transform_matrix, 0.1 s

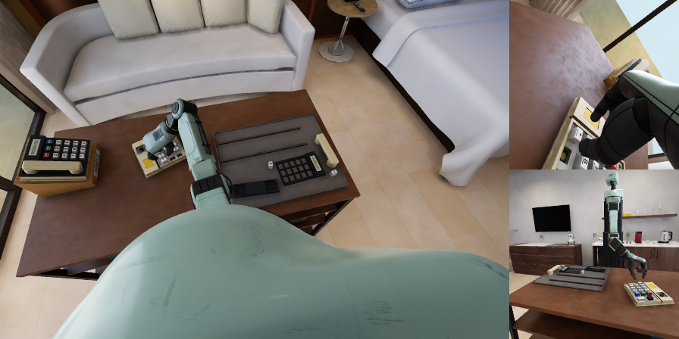R 702 170 877, 22 17 -96, -19 97 13, 18, tips 19 30 149, 20 83 150, 8 51 86, -13 49 77. Base. Head -20 60. Camera 92 -23 1646, 46 -17 -87, -35 -94 0
matrix: -0.957 -0.190 0.220 0.702 -0.155 0.974 0.167 0.170 -0.246 0.126 -0.961 0.877; gripper: 0.018; thumb: 0.019 0.030 0.149; index: 0.020 0.083 0.150; middle: 0.008 0.051 0.086; ring: -0.013 0.049 0.077
base: 0.000 0.000 0.000
head: -0.353 1.055

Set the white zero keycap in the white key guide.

matrix: -0.972 -0.055 0.226 0.696 -0.025 0.991 0.133 0.148 -0.232 0.124 -0.965 0.887; thumb: 0.020 0.030 0.149; index: 0.020 0.082 0.149; middle: 0.008 0.052 0.088; ring: -0.013 0.049 0.079
